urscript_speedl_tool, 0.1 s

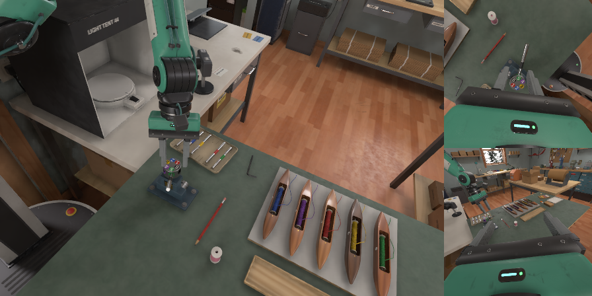R -267 325 44, 88 17 43, 46 -12 -88, 110. L -59 495 402, 1 95 -31, -100 -1 -6, 40. Camera 697, 9 73 68, 99 -12 0

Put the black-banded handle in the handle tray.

speedl(in_tool([0.000, 0.000, 0.000, 0.00, 0.00, 0.00]), a=5) # right
rq_move(0) # right
speedl(in_tool([0.000, 0.011, 0.014, -0.08, -0.16, 0.00]), a=5) # left
rq_move(162) # left
